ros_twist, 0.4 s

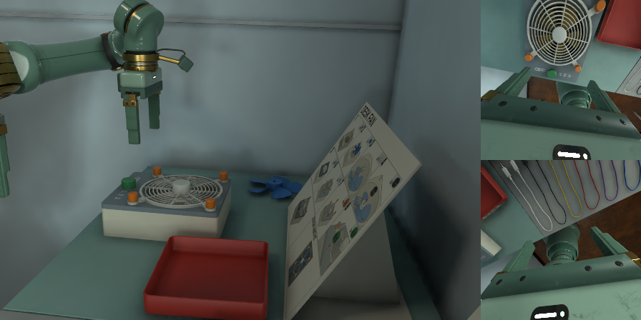R 440 -87 1014, 0 0 -100, 0 -100 0, 110. L 379 360 986, 1 1 -100, 25 -97 0, 110. Base. Camera 861 -351 1205, -34 89 -31, 93 37 3

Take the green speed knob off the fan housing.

right_twist: {linear: {x: 0.000, y: 0.000, z: 0.000}, angular: {x: 0.00, y: 0.00, z: 0.00}}
right_gripper: {position: 0.110}
left_twist: {linear: {x: -0.030, y: 0.005, z: -0.007}, angular: {x: -0.02, y: 0.00, z: 0.02}}
left_gripper: {position: 0.110}
cmd_vel: {linear: {x: 0.000, y: 0.000}, angular: {z: 0.000}}
